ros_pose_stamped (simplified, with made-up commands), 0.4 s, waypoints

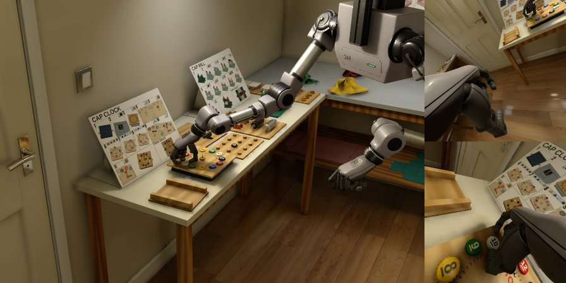R 655 -346 36, 1 4 -100, 91 -41 -1, 21, tips 15 21 109, 23 71 110, 5 44 72, -11 40 65, -27 38 58. L 420 330 173, 0 0 -100, -87 50 0, 28, tips 16 -17 109, 24 -76 110, 5 -43 74, -11 -40 65, -27 -38 59. Base. Camera 1546 1363 1037, -47 -78 -42, -86 51 0
right_pose: {position: {x: 0.6549, y: -0.3460, z: 0.0363}, orientation: {x: -0.840, y: -0.542, z: -0.015, w: 0.013}}
right_gripper: {position: 0.0212}
right_thumb: {thumb_x: 0.0153, thumb_y: 0.0212, thumb_z: 0.1086}
right_index: {index_x: 0.0231, index_y: 0.0710, index_z: 0.1099}
right_middle: {middle_x: 0.0050, middle_y: 0.0437, middle_z: 0.0722}
right_ring: {ring_x: -0.0113, ring_y: 0.0399, ring_z: 0.0649}
right_little: {little_x: -0.0272, little_y: 0.0384, little_z: 0.0579}
left_pose: {position: {x: 0.4198, y: 0.3302, z: 0.1734}, orientation: {x: -0.500, y: 0.866, z: 0.000, w: 0.001}}
left_gripper: {position: 0.0278}
left_thumb: {thumb_x: 0.0158, thumb_y: -0.0167, thumb_z: 0.1085}
left_index: {index_x: 0.0236, index_y: -0.0760, index_z: 0.1099}
left_middle: {middle_x: 0.0050, middle_y: -0.0431, middle_z: 0.0739}
left_ring: {ring_x: -0.0113, ring_y: -0.0403, ring_z: 0.0655}
left_little: {little_x: -0.0270, little_y: -0.0375, little_z: 0.0592}
base: {forward: 0.0000, left: 0.0000, turn_left: 0.000}

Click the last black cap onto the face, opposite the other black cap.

right_pose: {position: {x: 0.6507, y: -0.3471, z: 0.0423}, orientation: {x: -0.840, y: -0.542, z: -0.015, w: 0.013}}
right_thumb: {thumb_x: 0.0154, thumb_y: 0.0210, thumb_z: 0.1086}
right_index: {index_x: 0.0234, index_y: 0.0711, index_z: 0.1099}
right_middle: {middle_x: 0.0050, middle_y: 0.0439, middle_z: 0.0734}
right_ring: {ring_x: -0.0116, ring_y: 0.0400, ring_z: 0.0651}
right_little: {little_x: -0.0273, little_y: 0.0375, little_z: 0.0594}
left_pose: {position: {x: 0.4195, y: 0.3305, z: 0.1733}, orientation: {x: -0.500, y: 0.866, z: 0.000, w: 0.001}}
left_gripper: {position: 0.0276}
left_thumb: {thumb_x: 0.0159, thumb_y: -0.0175, thumb_z: 0.1084}
left_index: {index_x: 0.0241, index_y: -0.0760, index_z: 0.1099}
left_middle: {middle_x: 0.0050, middle_y: -0.0431, middle_z: 0.0740}
left_ring: {ring_x: -0.0115, ring_y: -0.0403, ring_z: 0.0656}
left_little: {little_x: -0.0273, little_y: -0.0377, little_z: 0.0591}
base: {forward: 0.0002, left: 0.0000, turn_left: 0.000}
